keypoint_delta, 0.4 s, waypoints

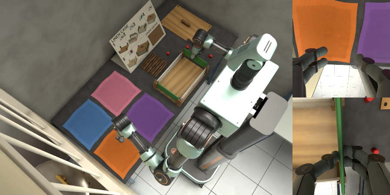R 295 1433 878, 5 100 7, 63 -9 77, 2, tips 0 -10 145, 12 9 146, -12 9 146. L -147 1381 337, 0 100 0, 62 1 78, 50, tips 0 34 145, 12 -33 147, -12 -33 146. Base. Camera 2368, -2 93 38, 100 2 0

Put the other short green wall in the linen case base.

R500519500503500503497501496t500524486i500482491m500482491 L500500500503500503497500496t500500500i500500500m500500500 B500500500
